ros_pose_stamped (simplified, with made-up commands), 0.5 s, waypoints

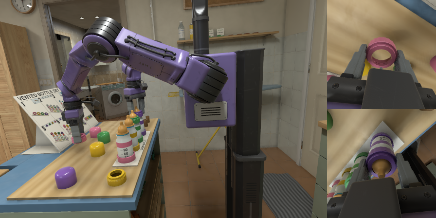R 357 -79 128, 1 0 -100, -59 -81 0, 55. L 571 86 80, 1 -1 -100, 30 -95 1, 56. Base. Camera 137 784 344, 10 -97 -23, -99 -8 -8
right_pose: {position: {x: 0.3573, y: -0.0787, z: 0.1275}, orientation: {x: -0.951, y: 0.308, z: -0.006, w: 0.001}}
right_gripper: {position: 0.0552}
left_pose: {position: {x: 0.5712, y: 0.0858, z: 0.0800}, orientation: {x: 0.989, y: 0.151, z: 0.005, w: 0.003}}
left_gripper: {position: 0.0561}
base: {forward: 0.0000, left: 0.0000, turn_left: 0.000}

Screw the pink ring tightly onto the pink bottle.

right_pose: {position: {x: 0.3577, y: -0.0798, z: 0.1212}, orientation: {x: -0.588, y: 0.809, z: 0.001, w: -0.001}}
right_gripper: {position: 0.0457}
left_pose: {position: {x: 0.4775, y: 0.1417, z: 0.1502}, orientation: {x: 0.950, y: 0.313, z: -0.001, w: -0.002}}
left_gripper: {position: 0.0460}
base: {forward: -0.0001, left: 0.0000, turn_left: 0.000}
